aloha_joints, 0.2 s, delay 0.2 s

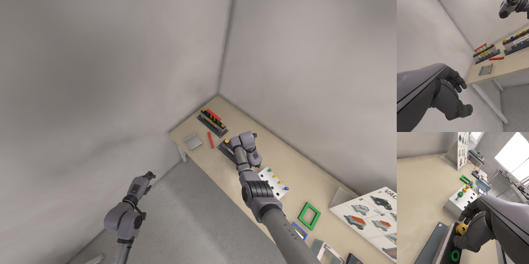R joints 33 -1 36 -24 -98 144, 469 -353 109, 0 -1 -100, -76 -65 0, 35, tips 15 22 124, 23 72 125, 5 72 125, -11 40 66, -27 37 59. L joints -38 9 127 22 -33 -18, 325 254 208, 33 -9 -94, -91 24 -34, 38, tips 15 -20 125, 23 -73 125, 5 -73 125, -11 -40 66, -27 -37 59. Torso joints 723. Base. Head 0 62. Camera 225 0 968, 47 0 -88, 0 -100 0
[-0.659, 0.160, 2.213, 0.385, -0.575, -0.311, 0.39, 0.015, -0.020, 0.125, 0.023, -0.073, 0.125, 0.005, -0.073, 0.125, -0.011, -0.040, 0.066, -0.027, -0.037, 0.059, 0.572, -0.013, 0.620, -0.415, -1.705, 2.505, 0.37, 0.015, 0.022, 0.124, 0.023, 0.072, 0.125, 0.005, 0.072, 0.125, -0.011, 0.040, 0.066, -0.027, 0.037, 0.059, 0.723, 0.000, 0.000, 0.000, -0.001, 1.081]

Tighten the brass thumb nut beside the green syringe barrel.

[-0.659, 0.159, 2.214, 0.385, -0.575, -0.311, 0.39, 0.015, -0.021, 0.125, 0.022, -0.073, 0.125, 0.005, -0.073, 0.125, -0.011, -0.040, 0.066, -0.027, -0.037, 0.059, 0.215, -0.052, 1.119, -0.713, -1.368, 1.686, 0.37, 0.015, 0.022, 0.124, 0.023, 0.073, 0.125, 0.005, 0.072, 0.125, -0.011, 0.040, 0.065, -0.027, 0.038, 0.059, 0.723, 0.000, 0.000, 0.000, -0.002, 1.081]
